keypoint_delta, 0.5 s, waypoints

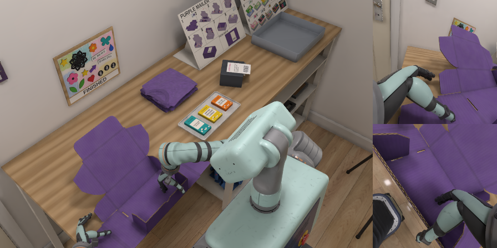R -44 1135 724, 46 85 -25, -75 52 41, 81, tips 13 -6 103, 17 88 105, 3 88 105. L -301 1147 597, 53 50 69, 79 0 -62, 81, tips 13 10 103, 18 -88 105, 4 -90 105. Base. Camera 1974, 0 73 68, 100 0 0

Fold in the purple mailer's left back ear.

R499510501503494498504499495t500501500i500501500m502527491 L557493506498500501498500500t500500500i500499500m500501501
